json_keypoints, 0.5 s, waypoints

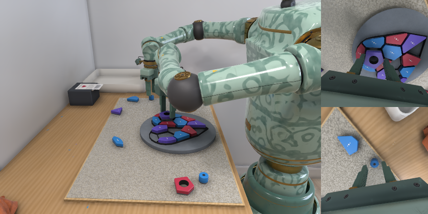R 527 -301 51, 0 0 -100, -45 -89 0, 39. L 444 -49 67, 0 0 -100, -59 81 0, 51. Base. Camera 427 756 454, 5 -91 -41, -100 -5 -1
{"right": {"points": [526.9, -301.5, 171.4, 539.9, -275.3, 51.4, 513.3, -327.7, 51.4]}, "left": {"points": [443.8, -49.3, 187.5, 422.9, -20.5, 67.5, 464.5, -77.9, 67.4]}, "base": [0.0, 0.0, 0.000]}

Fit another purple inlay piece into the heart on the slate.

{"right": {"points": [527.3, -301.6, 157.6, 540.2, -275.2, 37.7, 513.9, -327.7, 37.6]}, "left": {"points": [444.6, -50.6, 172.7, 426.0, -25.5, 52.9, 461.4, -75.2, 52.5]}, "base": [-0.3, 0.0, 0.000]}
